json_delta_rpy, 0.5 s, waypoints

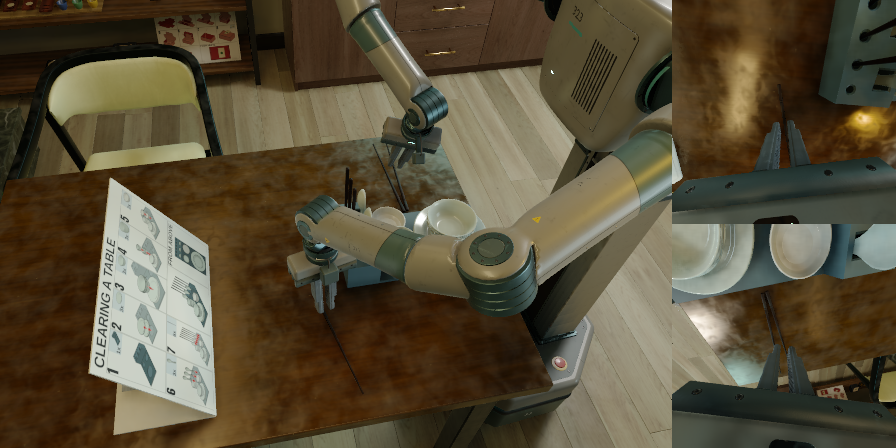R 394 -189 103, 3 -38 -93, 92 -36 17, 14. L 663 137 50, -1 9 -100, -99 -16 0, 14. Base. Camera 809 712 1039, -18 -61 -77, -97 26 2

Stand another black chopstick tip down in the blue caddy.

{"right": {"position": {"x": -24.9, "y": -40.3, "z": -40.4}, "rotation": {"roll": -8.8, "pitch": 13.4, "yaw": 12.6}}, "left": {"position": {"x": -0.1, "y": -0.1, "z": -0.1}}, "base": {"forward": 0.1, "left": 0.1, "turn_left": 0.0}}
